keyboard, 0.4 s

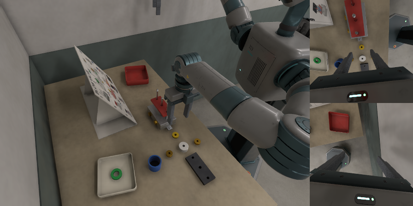R 16 347 1153, 0 100 0, -15 0 99, 128. L 110 563 477, 0 100 0, 88 0 48, 70. Base. Camera 694, 2 71 71, 100 -2 0

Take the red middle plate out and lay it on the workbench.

L> a38 r26 w65
